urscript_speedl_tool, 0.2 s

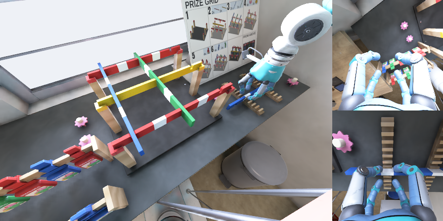R 312 318 316, -1 100 -1, 97 1 -24, 34, tips 0 -23 123, 26 0 123, 0 24 123, -24 0 123. L -373 100 120, 0 100 0, 69 1 73, 49, tips 0 31 123, 31 0 123, 0 -31 123, -31 0 123. Base. Head -20 54. Camera 1116, 0 81 59, 100 0 0

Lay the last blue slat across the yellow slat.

speedl(in_tool([0.004, 0.001, 0.044, 0.00, 0.00, 0.00]), a=5) # right
rq_move(204) # right
set_thumb([0.000, 0.016, 0.000]) # right
set_index([-0.011, 0.000, 0.000]) # right
set_middle([0.000, -0.014, 0.000]) # right
set_ring([0.014, 0.000, 0.000]) # right
speedl(in_tool([0.000, 0.000, 0.000, 0.00, 0.00, 0.00]), a=5) # left
rq_move(157) # left
set_thumb([0.000, 0.000, 0.000]) # left
set_index([0.000, 0.000, 0.000]) # left
set_middle([0.000, 0.000, 0.000]) # left
set_ring([0.000, 0.000, 0.000]) # left
set_base([0.000, 0.000, 0.00])
set_head([0.00, 0.00])
